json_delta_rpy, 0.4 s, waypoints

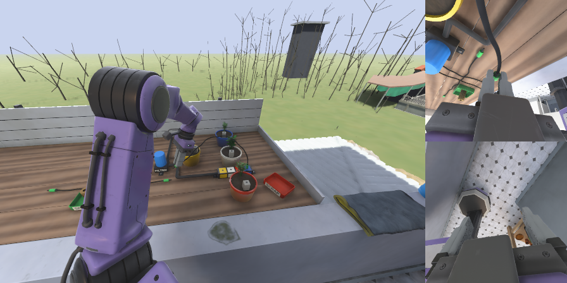R 406 -423 374, 0 0 -100, 0 -100 0, 94. L 371 487 132, -38 8 -92, -23 -97 0, 12. Base. Head 41 33. Camera 117 59 548, 63 56 -54, 66 -75 0

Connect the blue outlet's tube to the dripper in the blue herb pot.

{"right": {"position": {"x": 0.0, "y": -0.5, "z": -0.1}}, "left": {"position": {"x": 135.1, "y": 11.5, "z": 61.8}, "rotation": {"roll": -6.6, "pitch": -26.4, "yaw": 4.5}, "grip": 0.00}, "base": {"forward": -0.2, "left": 0.0, "turn_left": 0.0}, "head": {"pan": -0.2, "tilt": 0.0}}
